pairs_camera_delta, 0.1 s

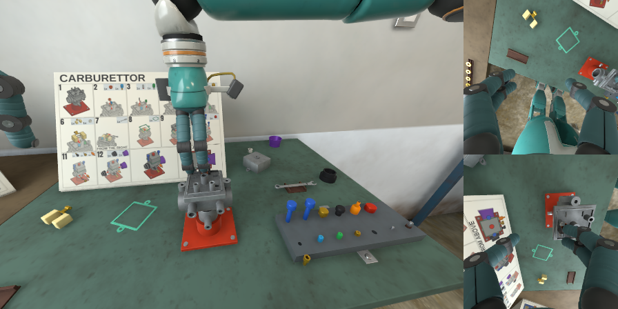R -65 1 295, 0 88 48, 15 47 -87, 67, tips 0 -43 142, 12 42 142, -12 42 144. L -271 -10 146, 0 87 48, 88 -23 42, 80, tips 0 49 146, 12 -48 146, -12 -48 146. Base. Head -9 29. Camera 281, 0 -88 -48

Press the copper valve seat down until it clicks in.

R: position x=+0 y=+8 z=+4 rotation rx=+0.3 ry=+0.1 rz=+0.1 grip=-1 thumb thumb_x=+0 thumb_y=+0 thumb_z=+0 index index_x=+0 index_y=+0 index_z=+1 middle middle_x=+0 middle_y=+0 middle_z=+0 | L: position x=+0 y=+0 z=+0 grip=+1 thumb thumb_x=+0 thumb_y=+0 thumb_z=+0 index index_x=+0 index_y=+0 index_z=+0 middle middle_x=+0 middle_y=+0 middle_z=+0 | base forward=+0 left=+0 turn_left=+0.0 | head pan=+0.1 tilt=-0.1
